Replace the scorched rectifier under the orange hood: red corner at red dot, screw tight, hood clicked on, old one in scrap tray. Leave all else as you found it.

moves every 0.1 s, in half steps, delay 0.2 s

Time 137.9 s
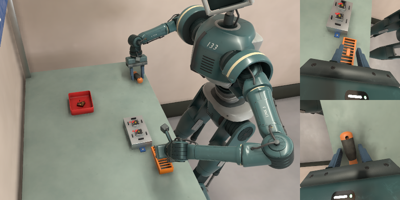C539 R491752602508598481408500461059e548689655 L522737458480571568596500529040e600671401

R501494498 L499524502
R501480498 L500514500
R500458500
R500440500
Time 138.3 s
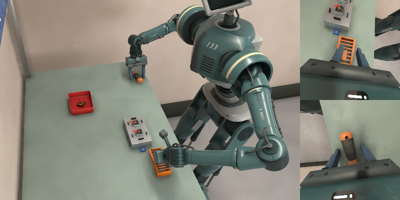C539 R491751602508598480408500461063e548689655 L522744459480571568596500529040e598673401

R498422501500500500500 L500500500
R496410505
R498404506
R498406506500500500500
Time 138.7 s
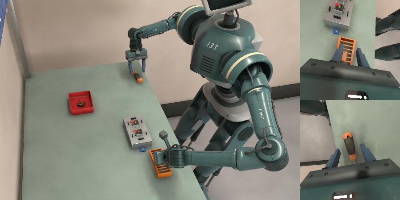C539 R491734602508598481408500462063e548686656 L522745459480571568596500529040e598673401

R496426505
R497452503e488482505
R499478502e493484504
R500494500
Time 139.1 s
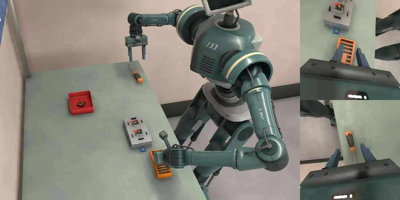C539 R490719604507598481408499462063e545683657 L522744459480571568596500529040e598673401

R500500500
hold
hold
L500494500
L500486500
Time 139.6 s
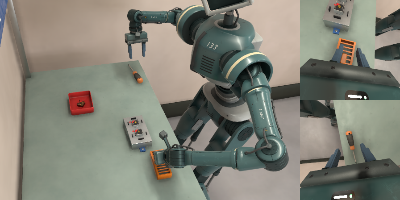C539 R490718604508598481408500462063e545682657 L522745459480571568596500529040e598673401

L500476500
L499466496
L497462489500502500500
L495462480500504500500
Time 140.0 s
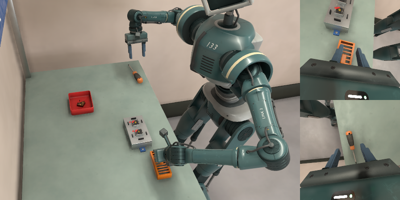C539 R490718604508598481408500462063e545682657 L522740458480571567596500529040e599671401

L495472476500504500500
L495484476500504500500
L495494482
L497498489500502500500
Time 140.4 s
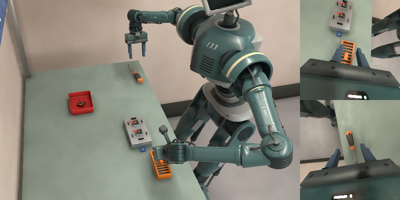C539 R490718604508598481408500462063e545682657 L521733454481571568596500526040e600669401

L499500496
hold
hold
hold
hold
